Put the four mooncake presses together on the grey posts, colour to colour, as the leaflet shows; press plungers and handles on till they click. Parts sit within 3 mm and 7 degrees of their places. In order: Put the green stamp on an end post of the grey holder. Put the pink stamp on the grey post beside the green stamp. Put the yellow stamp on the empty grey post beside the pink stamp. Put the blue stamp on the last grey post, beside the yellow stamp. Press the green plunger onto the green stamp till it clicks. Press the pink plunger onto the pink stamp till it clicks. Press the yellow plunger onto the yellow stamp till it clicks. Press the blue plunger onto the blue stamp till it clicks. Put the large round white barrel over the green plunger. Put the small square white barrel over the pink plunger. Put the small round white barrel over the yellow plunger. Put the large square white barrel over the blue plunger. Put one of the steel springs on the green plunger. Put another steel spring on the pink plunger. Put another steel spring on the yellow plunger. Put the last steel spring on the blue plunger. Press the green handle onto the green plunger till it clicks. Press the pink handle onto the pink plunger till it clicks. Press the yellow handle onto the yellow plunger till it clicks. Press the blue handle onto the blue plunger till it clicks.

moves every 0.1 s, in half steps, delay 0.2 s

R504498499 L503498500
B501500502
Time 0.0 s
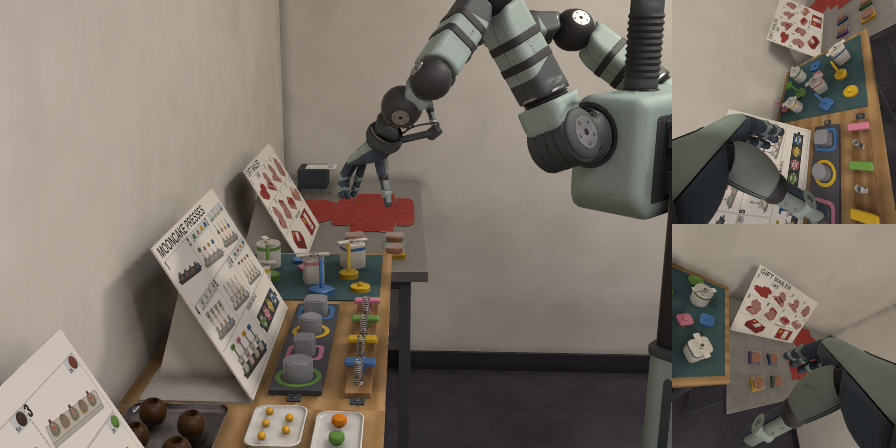C515 R548571727500600500436500577081t513490603i518589604m503590605r489590602e630518708 L514587618500600501564501423080t513510603i518411604m503411605r489410602e567497622

B502501509
B504503518
B506505528
B508506536
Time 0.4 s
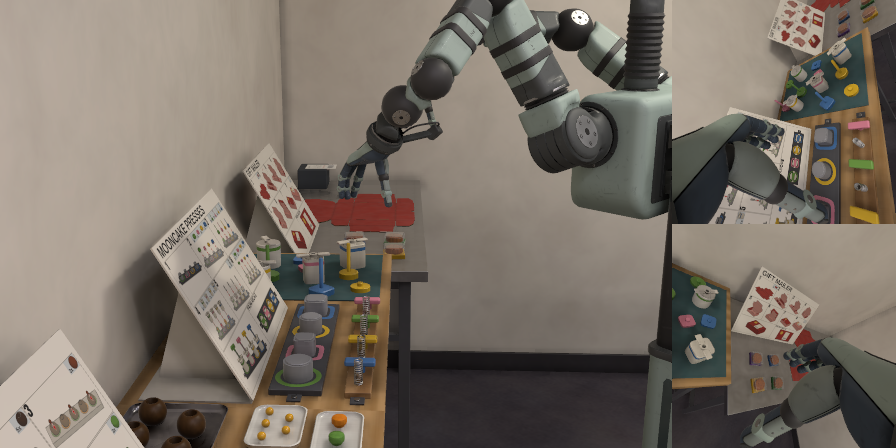C515 R545571725500600500434500575081t513490603i518589604m503590605r489590602e627518708 L514587615500600500566500425080t513510603i518411604m503411605r489410602e567497621

B510507545
B512509553
B513510560
B514511566
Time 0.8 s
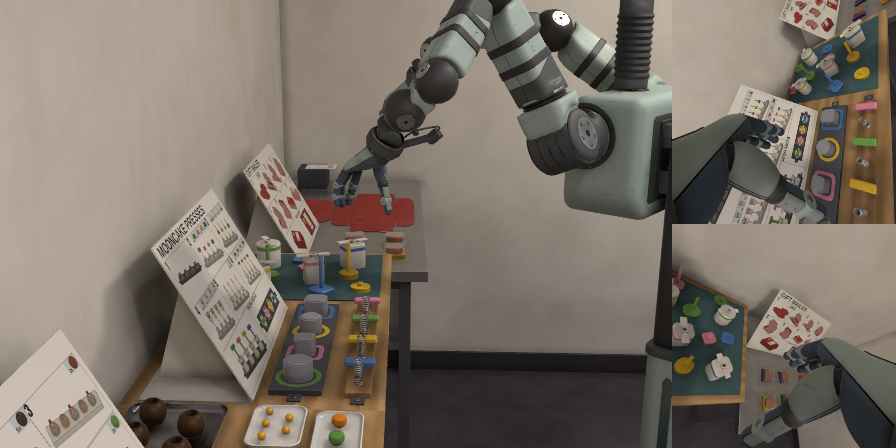C515 R530571712500600500425500567081t513490603i518589604m503590605r489590602e613518705 L512588599500600501574500433080t513510603i518411604m503411605r489410602e564497611

B516512572
R504498499 B517513577
B517514581
B518514584
